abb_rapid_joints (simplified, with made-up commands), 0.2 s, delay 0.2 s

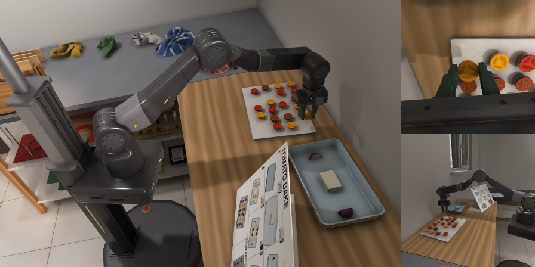R joints -23 69 35 0 76 100, 749 228 72, 0 0 -100, -97 -23 0, 31. Torso joints 531. Base. Camera 540 -705 938, -17 69 -71, 99 11 -13
MoveAbsJ [-23.5,69.0,34.9,-0.1,76.2,100.2], v10, fine, tool0;
g_MoveTo 31.5;
Set_torso [531.0];
Set_base [0.0,0.0,0.0];

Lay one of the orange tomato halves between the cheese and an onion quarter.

MoveAbsJ [-17.8,66.2,37.5,-0.1,76.3,94.6], v300, fine, tool0;
g_MoveTo 30.0;
Set_base [0.0,-0.1,0.0];
